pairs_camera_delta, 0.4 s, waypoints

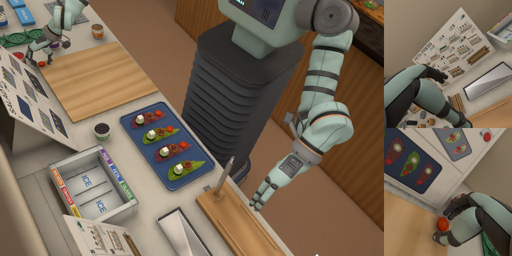R -559 -243 1228, -17 63 76, -94 12 -31, 36, tips 12 15 104, 18 63 105, 3 64 106. L 169 141 741, -17 62 76, 68 -49 55, 81, tips 13 10 103, 18 -89 104, 3 -90 105. Base. Camera 908, 17 -63 -76

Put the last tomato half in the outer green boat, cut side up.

R: position x=+0 y=+0 z=+1 rotation rx=+0.0 ry=-0.1 rz=+0.1 grip=-8 thumb thumb_x=+0 thumb_y=+6 thumb_z=+0 index index_x=+0 index_y=-5 index_z=+0 middle middle_x=+0 middle_y=-6 middle_z=+0 | L: position x=+0 y=+0 z=+0 rotation rx=+0.1 ry=+0.0 rz=+0.0 | base forward=+0 left=+0 turn_left=+0.0
